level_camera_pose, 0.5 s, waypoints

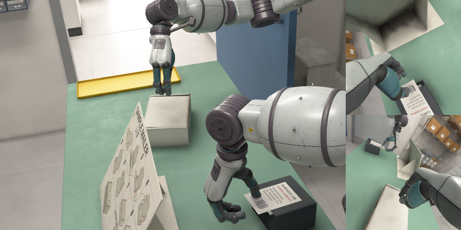R -82 654 1299, -2 100 -8, -19 -8 -98, 0, tips 21 50 153, 30 65 155, 6 63 154. L 103 729 827, 56 81 19, 76 -59 26, 37, tips 21 -29 153, 29 -87 154, 6 -87 154. Base. Camera 1675, -5 50 86, 100 9 0
R479663575498600492481492402000t500500500i500500500m500500500 L526682457556581519576441526037t500500500i500500500m500500500 B500500500

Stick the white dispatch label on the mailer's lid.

R480663575t500502499i500497499 L530682458556581519576441526037m500499500
